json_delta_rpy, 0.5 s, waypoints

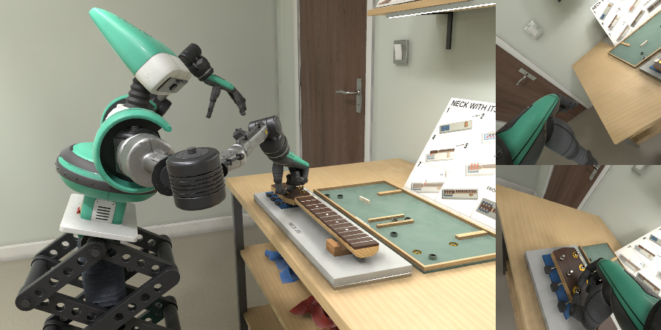R 473 -172 51, 0 -1 -100, 82 58 0, 4, tips 17 32 107, 18 59 109, 7 44 68, -10 41 60, -21 41 54. L 403 230 224, 0 0 -100, -100 0 0, 96, tips 15 12 123, 21 -106 124, 4 -106 125, -13 -107 122, -28 -104 102. Base. Camera 88 -1277 432, 24 94 -25, 97 -26 -5

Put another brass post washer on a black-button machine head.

{"right": {"position": {"x": 0.4, "y": -0.1, "z": -2.5}, "grip": 0.13, "thumb": {"thumb_x": 0.1, "thumb_y": -4.2, "thumb_z": -0.2}, "index": {"index_x": -1.0, "index_y": 6.9, "index_z": -1.1}, "middle": {"middle_x": 0.0, "middle_y": 0.0, "middle_z": 3.5}, "ring": {"ring_x": 0.0, "ring_y": 0.0, "ring_z": 2.5}, "little": {"little_x": -0.4, "little_y": -0.5, "little_z": 2.3}}, "left": {"position": {"x": 0.0, "y": -0.1, "z": 0.2}}, "base": {"forward": 0.1, "left": 0.0, "turn_left": 0.0}}
